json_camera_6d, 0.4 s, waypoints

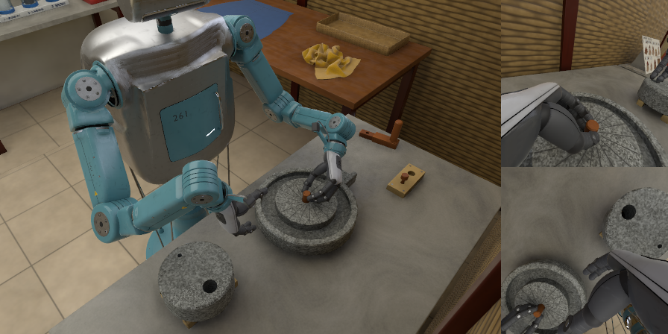R 14 102 855, 65 -13 75, -29 86 41, 88, tips 15 -4 125, 21 99 126, 4 99 125. L 169 77 1031, -69 69 22, -43 -64 64, 16, tips 16 -29 124, 21 -61 126, 4 -60 126. Base. Camera 863, -1 -72 -69
{"right": {"position": [0.014, 0.102, 0.855], "rotation": [0.700, 0.484, -0.526, -0.290, 0.865, 0.410], "gripper": 0.088, "thumb": [0.015, -0.004, 0.125], "index": [0.021, 0.099, 0.126], "middle": [0.004, 0.099, 0.125]}, "left": {"position": [0.169, 0.077, 1.031], "rotation": [-0.576, -0.350, -0.739, -0.431, -0.638, 0.638], "gripper": 0.016, "thumb": [0.016, -0.029, 0.124], "index": [0.021, -0.061, 0.126], "middle": [0.004, -0.060, 0.126]}, "base": [0.000, 0.000, 0.000]}

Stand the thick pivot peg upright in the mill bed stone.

{"right": {"position": [0.014, 0.102, 0.855], "rotation": [0.700, 0.484, -0.526, -0.290, 0.865, 0.410], "gripper": 0.088, "thumb": [0.015, -0.005, 0.125], "index": [0.021, 0.098, 0.126], "middle": [0.004, 0.099, 0.125]}, "left": {"position": [0.169, 0.075, 1.029], "rotation": [-0.580, -0.343, -0.739, -0.439, -0.632, 0.638], "gripper": 0.020, "thumb": [0.016, -0.026, 0.124], "index": [0.021, -0.063, 0.126], "middle": [0.004, -0.062, 0.126]}, "base": [0.000, 0.000, 0.000]}
